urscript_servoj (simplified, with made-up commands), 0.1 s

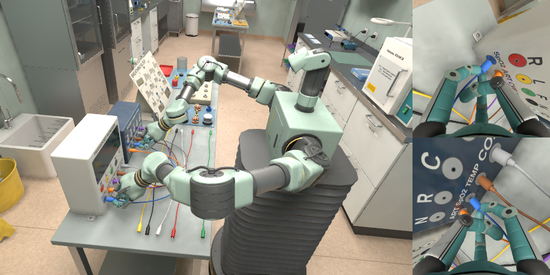R joints 105 21 -122 99 -147 68 79, 653 -98 908, 68 0 -74, -74 -1 -68, 15, tips 0 28 102, 9 2 145, -9 2 145. L joints 107 39 -125 102 -143 55 68, 656 227 910, 67 -3 -75, 75 -3 67, 16, tips 0 -29 103, 9 -4 145, -9 -3 145. Torso joints 309. Base. Camera 357 798 1614, 0 -82 -58, -100 -6 7
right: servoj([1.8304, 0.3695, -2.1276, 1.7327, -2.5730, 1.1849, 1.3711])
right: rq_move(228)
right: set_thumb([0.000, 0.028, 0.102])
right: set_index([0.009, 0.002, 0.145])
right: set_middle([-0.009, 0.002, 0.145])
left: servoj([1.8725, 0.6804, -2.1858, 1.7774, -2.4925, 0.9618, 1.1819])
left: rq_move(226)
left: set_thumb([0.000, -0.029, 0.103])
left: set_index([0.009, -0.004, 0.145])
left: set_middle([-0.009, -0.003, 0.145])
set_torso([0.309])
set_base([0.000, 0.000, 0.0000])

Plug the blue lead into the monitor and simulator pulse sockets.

right: servoj([1.8209, 0.3627, -2.1215, 1.6862, -2.5523, 1.1618, 1.3454])
right: rq_move(254)
right: set_thumb([0.000, 0.029, 0.102])
right: set_index([-0.006, -0.001, 0.137])
right: set_middle([0.006, 0.000, 0.137])
left: servoj([1.8606, 0.6664, -2.1798, 1.7309, -2.4673, 0.9389, 1.1600])
left: rq_move(253)
left: set_index([-0.005, -0.001, 0.139])
left: set_middle([0.005, -0.001, 0.138])
